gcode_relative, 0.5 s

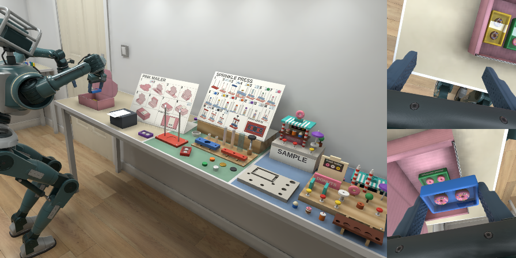R 467 14 133, -5 37 -93, -99 -14 0, 71. L 395 225 136, 27 5 -96, 16 -99 0, 96. Base. Camera -308 -1607 600, 68 62 -39, 69 -72 7

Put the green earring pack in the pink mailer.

T1 G91 G1 X37.2 Y11.9 Z-89.9 A0.0 B0.0 C0.0 S68.4
